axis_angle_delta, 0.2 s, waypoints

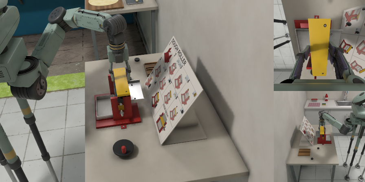R 603 68 170, 0 0 -100, 100 9 0, 53. Base. Camera 660 -957 889, 1 79 -62, 100 -5 -5

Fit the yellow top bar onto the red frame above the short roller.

position: 0.0 0.0 -0.5; rotation: -0.92 -0.08 0.39 0.1; gripper: 4.3
base: 0.0 0.0 0.0
